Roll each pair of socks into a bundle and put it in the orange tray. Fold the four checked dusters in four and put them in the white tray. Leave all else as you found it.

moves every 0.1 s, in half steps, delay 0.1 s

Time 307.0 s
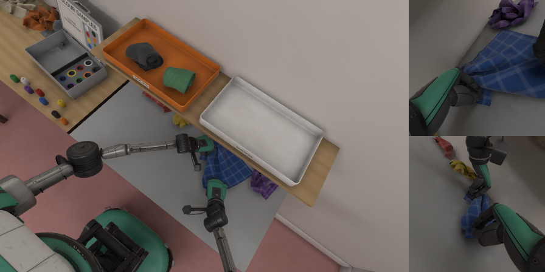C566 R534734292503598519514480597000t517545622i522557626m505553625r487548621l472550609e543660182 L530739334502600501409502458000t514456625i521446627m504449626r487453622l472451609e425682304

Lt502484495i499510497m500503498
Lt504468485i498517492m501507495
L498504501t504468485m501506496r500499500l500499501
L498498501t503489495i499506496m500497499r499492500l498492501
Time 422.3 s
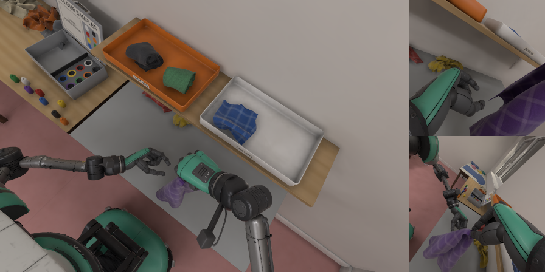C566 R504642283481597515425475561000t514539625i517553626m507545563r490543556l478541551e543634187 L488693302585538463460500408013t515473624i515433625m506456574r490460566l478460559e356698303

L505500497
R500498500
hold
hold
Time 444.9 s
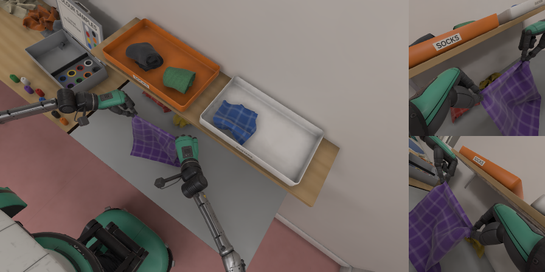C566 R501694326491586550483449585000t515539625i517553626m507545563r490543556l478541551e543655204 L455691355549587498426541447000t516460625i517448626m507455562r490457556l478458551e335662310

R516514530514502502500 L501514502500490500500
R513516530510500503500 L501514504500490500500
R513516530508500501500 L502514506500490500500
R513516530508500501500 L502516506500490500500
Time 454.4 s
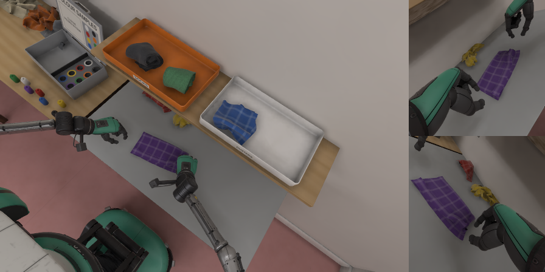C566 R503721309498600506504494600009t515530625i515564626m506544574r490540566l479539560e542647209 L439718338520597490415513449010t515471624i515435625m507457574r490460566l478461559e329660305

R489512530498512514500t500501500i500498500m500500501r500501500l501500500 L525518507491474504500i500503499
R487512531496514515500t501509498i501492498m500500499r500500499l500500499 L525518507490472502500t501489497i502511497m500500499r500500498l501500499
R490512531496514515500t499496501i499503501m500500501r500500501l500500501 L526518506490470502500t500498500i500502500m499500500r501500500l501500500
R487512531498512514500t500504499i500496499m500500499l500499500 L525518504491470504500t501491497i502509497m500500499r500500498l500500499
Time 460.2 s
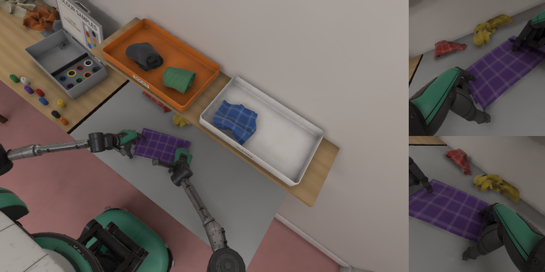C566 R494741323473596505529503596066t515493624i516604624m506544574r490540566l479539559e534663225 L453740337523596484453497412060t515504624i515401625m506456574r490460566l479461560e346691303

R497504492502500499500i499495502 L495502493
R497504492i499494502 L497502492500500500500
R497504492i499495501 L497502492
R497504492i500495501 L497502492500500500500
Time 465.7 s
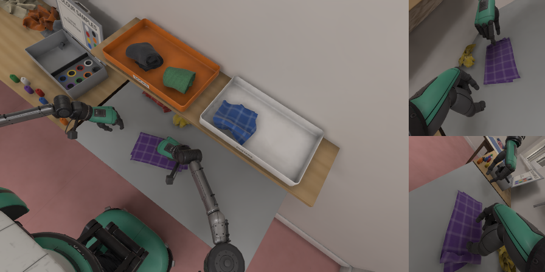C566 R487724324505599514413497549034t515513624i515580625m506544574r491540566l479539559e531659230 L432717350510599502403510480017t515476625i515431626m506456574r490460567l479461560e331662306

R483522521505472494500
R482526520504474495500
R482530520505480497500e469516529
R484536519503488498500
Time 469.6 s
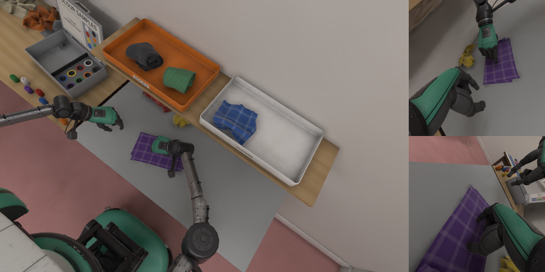C566 R480740333505598521403500525034t515513624i515580625m506544574r491540566l479539559e518671242 L432717350510599503403510480017t515476625i515431626m506456574r490460567l479461560e331662306

R500508500
Rt501505500
Ri501495500
R502510499t501504500
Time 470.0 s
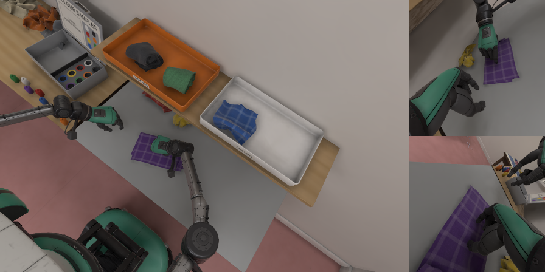C566 R480740333505598521403500525030t514516624i514578625m506544574r491540566l479539559e518671242 L432717350510599503403510480017t515476625i515431626m506456574r490460567l479461560e331662306

Rt501504500i501495500
Rt501505500i501495500
Rt501505500
Rt501505500i500495500
Rt501505500
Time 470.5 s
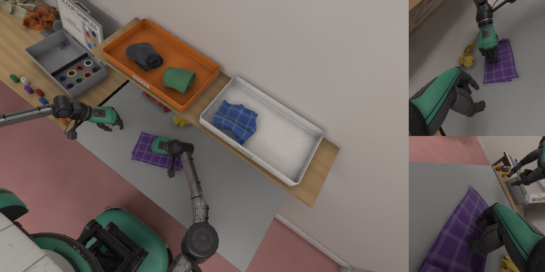C566 R480740333505598521403500525024t514520625i515574625m506544574r491540566l479539559e518671242 L432717350510599503403510480017t515476625i515431626m506456574r490460567l479461560e331662306

Rt502505500i501495500
R504508499t502505500i501495500
Rt502506500i501495500
R502510499t501506500i500495500
Rt501506500i500495500
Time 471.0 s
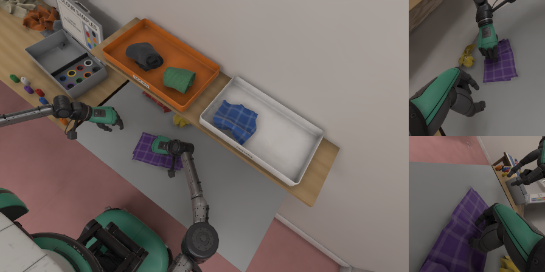C566 R480740333505598521403500525018t514524625i515571625m506544574r491540566l479539559e518671242 L432717350510599503403510480017t515476625i515431626m506456574r490460567l479461560e331662306

Rt501506500i500495500
Rt502506500i501494500
Rt502506500i501494500
Rt501506500i501494500
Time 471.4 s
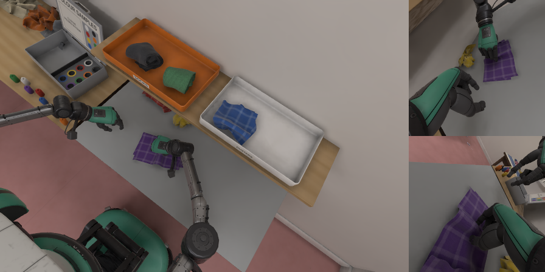C566 R480740333505598521403500525011t514530625i515567626m506544574r491540566l479539559e518671242 L432717350510599503403511480017t515476625i515431626m506456574r490460567l479461560e331662306

Rt501506500i501494500
R503510498t501507500i501494500
Rt501507499i501493499
Rt501508499i501493499
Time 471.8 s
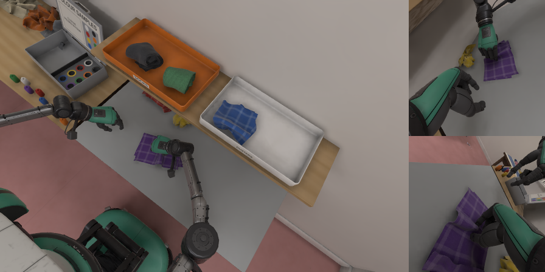C566 R480740333505598521403500525002t514536625i515562626m506544574r491540566l479539559e518671242 L432717350510599503403511480017t515476625i515431626m506456574r490460567l479461560e331662306

Rt501508499i501493499
Ri500499500
Rt501507499
Rt502509497i502490497r500500499
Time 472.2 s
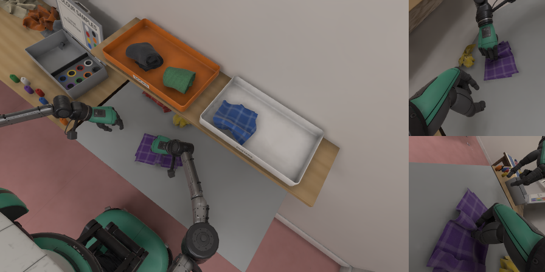C566 R480740333505598521403499525000t514540625i516558626m506544574r491540566l479539559e518671242 L432717350510599503403511480017t515476625i515431626m506456574r490460567l479461560e331662306

R502510499t503519492i504479492m500500497r500500497l500500498
Rt504528486i506470486
Rt504528486i505470486m500500497r500500497l501500497
Rm500500497r500500497
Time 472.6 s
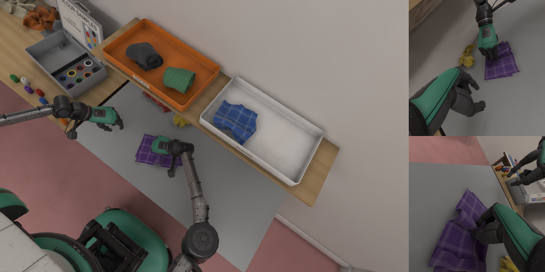C566 R480740333505598521403499525000t515542625i516557626m506544571r491540563l479539557e518671242 L432717350510599503403510480017t515476625i515431626m506456574r490460567l479461560e331662306

R503508500m500500497l501501498
Rt504529486m500500497r500500497l500500498
R504510499m500500497l500500498
Rm500500497r499500497l500500498
Rm500500497l500501498
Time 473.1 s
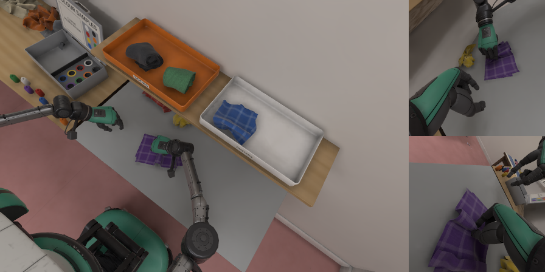C566 R480740333505598521403500525000t515542625i516557626m507544567r491540560l479540555e518671242 L432717350510599503403511480017t515476625i515431626m506456574r490460567l479461560e331662306

Rm500500497r500501498l500501498
Rl500501498
Rm500501498r500501499
Rr499501499l500501499
Rr499501499
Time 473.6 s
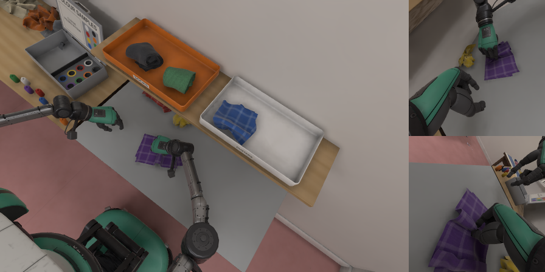C566 R480740333505598521403499525000t515542625i516557626m507545563r490541557l478541551e518671242 L432717350510599503403511480017t515476625i515431626m506456574r490460567l479461560e331662306

Rr500501499
Rr500502499
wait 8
R501496494499502498500
R500480490499506498500
R499462484499508498500
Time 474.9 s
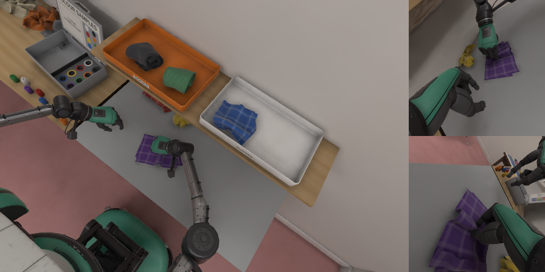C566 R480740332505598520403500525000t515542625i516557626m507545563r490543556l478542551e518670241 L432717350510599502403510480017t515476625i515431626m506456574r490460567l479461560e331662306

R495450479500510500500t503522490i504478490
R493446476501512502500t501514495i502486495
R493446473500514503500e533460474
R496448473500516503500t502515495
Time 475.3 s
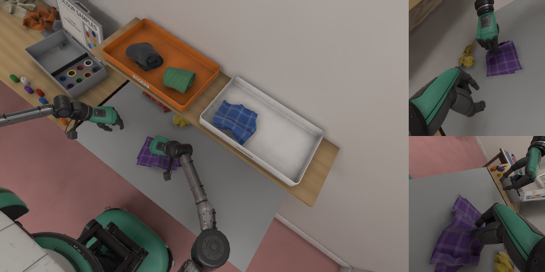C566 R479730328507598520406500533000t515541625i516557626m507545563r490543556l478542551e525664237 L432717350510599502403510480017t515476625i515431626m506456574r490460567l479461560e331662306

R498450472500518503500t502516494i503484494
R500452473496520505500t502519492i503482492
R505450472495522506500t503522491i504479491
R508452473493524507500t503524489i504477489
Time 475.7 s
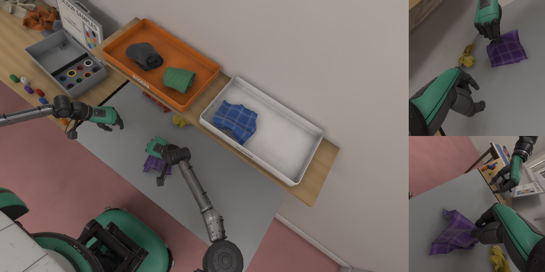C566 R479719322507598518411498545000t514541625i516557626m507545563r490543556l478542551e532656230 L432717350510599502403510480017t515476625i515431626m506456574r490460567l479461560e331662306

R510456473493526507500t503522491i504479491e519462472
R516460477495526506500t503520492i504481492
R519464479495526506500t502516494i502485494
R523468477496526508500t501514495i499486495
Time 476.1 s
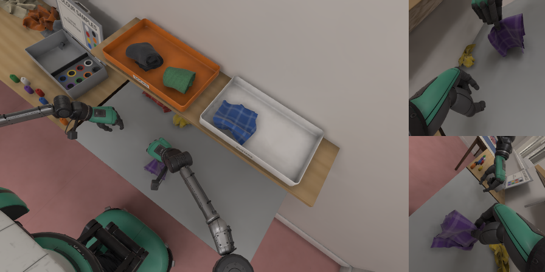C566 R481710316505599512421496561000t516542625i519557626m507545563r490543556l478542551e536648224 L432717350510599502403510480017t515476625i515431626m506456574r490460567l479461560e331662306

R526470477497526507500
R525472480497524507500
R525472480497524507500
R524474478499526508500
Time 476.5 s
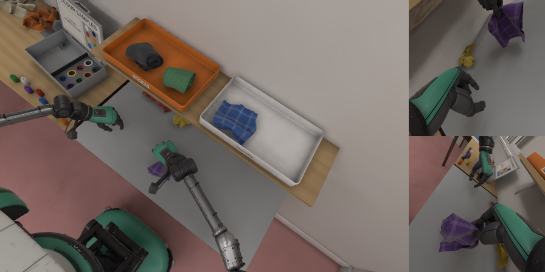C566 R485704312503599510433495574000t510542624i516556626m507545563r490543556l478542551e539644216 L432717350510599502403510480017t515476625i515431626m506456574r490460567l479461560e331662306

R525474480500526507500e511482460
R523476481502526506500e508480465
R525476483502526506500e508482463
R525476483502526506500
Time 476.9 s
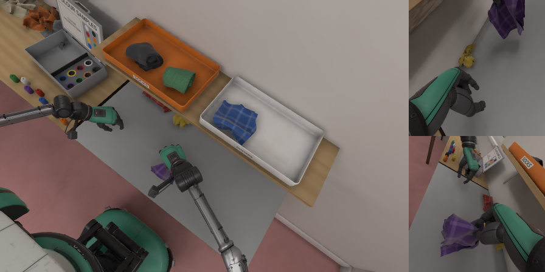C566 R491698307499600510451491587000t510542624i516556626m507545563r490543556l478542551e542641207 L432717350510599502403510480017t515476625i515431626m506456574r490460567l479461560e331662306

R525476483503524505500
R521480485503522505500
R515486487501516504500
R507492493501508502500
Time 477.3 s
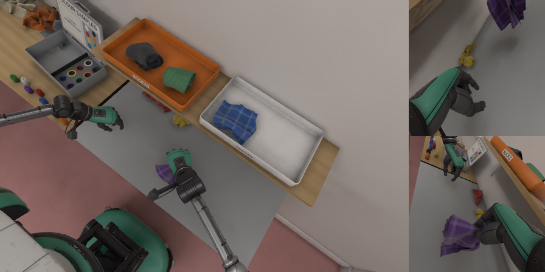C566 R496693304496599512469487594000t510542624i516556626m507545563r490543556l478542551e543639199 L432717350510599502403510480017t515476625i515431626m506456574r490460567l479461560e331662306

R502496499
hold
hold
hold
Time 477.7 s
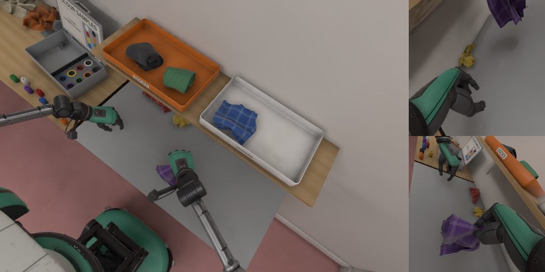C566 R497692303496599513472486595000t510542624i516556626m507545563r490543556l478542551e543639198 L432717350510599502403510480017t515476625i515431626m506456574r490460567l479461560e331662306

hold
hold
hold
hold
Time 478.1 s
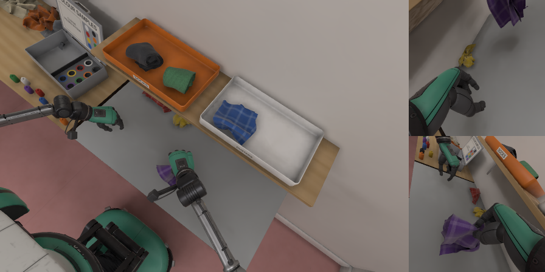C566 R497692303496599513472487595000t510542624i516556626m507545563r490543556l478542551e543639198 L432717350510599502403510480017t515476625i515431626m506456574r490460567l479461560e331662306

hold
hold
hold
hold
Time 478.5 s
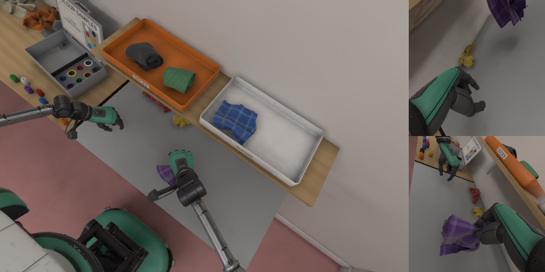C566 R497692303496599513472487595000t510542624i516556626m507545563r490543556l478542551e543639198 L432717350510599502403510480017t515476625i515431626m506456574r490460567l479461560e331662306

hold
hold
hold
hold
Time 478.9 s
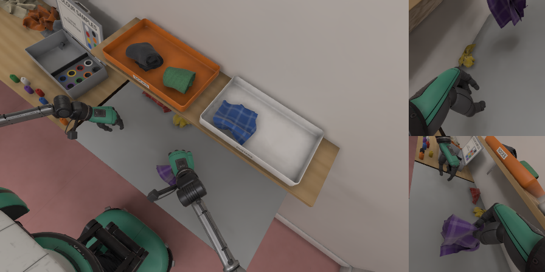C566 R497692303496599513472487595000t510542624i516556626m507545563r490543556l478542551e543639198 L432717350510599502403510480017t515476625i515431626m506456574r490460567l479461560e331662306

hold
hold
hold
R511504502501508502500
R524506503503514500500
